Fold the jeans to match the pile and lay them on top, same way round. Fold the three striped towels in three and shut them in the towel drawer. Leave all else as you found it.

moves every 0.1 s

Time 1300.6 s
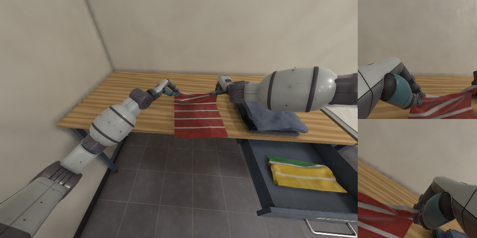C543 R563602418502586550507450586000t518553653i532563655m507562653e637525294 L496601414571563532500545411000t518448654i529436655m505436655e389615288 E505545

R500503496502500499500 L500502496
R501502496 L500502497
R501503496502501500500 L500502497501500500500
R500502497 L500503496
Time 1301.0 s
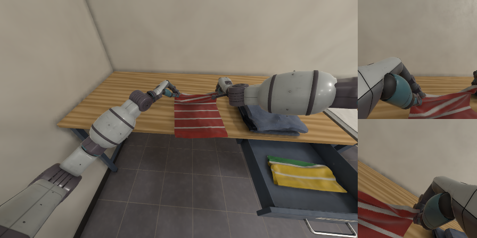C543 R563603417503585553506447585000t518553653i532563655m507562653e638526293 L496602413571562533500547412000t518448654i529436655m505436655e388616286 E505545

R500503496502500500500 L500503496501499500500
R500502497502500499500 L500502497
R500503497 L500502496501500500500
R500502497502500500500 L500503496
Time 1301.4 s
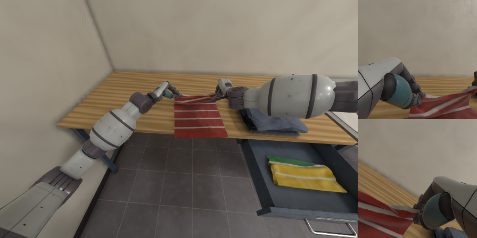C543 R563604415504584555506445583000t518553653i532563655m507562653e638528293 L496603411570562535501548412000t518448654i529436655m505436655e389618284 E505545

R500502496502500500500 L499503496501500500500
R500503496502500500500 L500502497
R500503497 L501502497502500500500
R500503497502500499500 L500503497
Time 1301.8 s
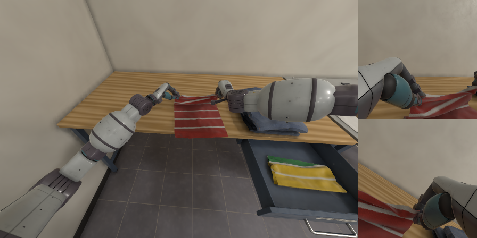C543 R563605414504582557506443582000t518553653i532563655m507562653e639530292 L496603410570562535501549413000t518448654i529436655m505436655e389619282 E505545

R500502497 L500503496
R500503497502500500500 L499503496501500500500
R501503497 L500503497
R501503497502500500500 L500503497501500500500
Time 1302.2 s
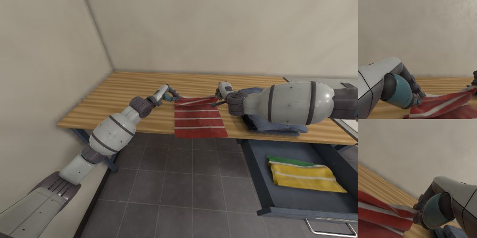C543 R563606413504581559506441580000t518553653i532563655m507562653e640531291 L496605408570561537501551414000t518448654i529436655m505436655e388620280 E505545

R500502497 L500502497
R500502498501500500500
hold
hold
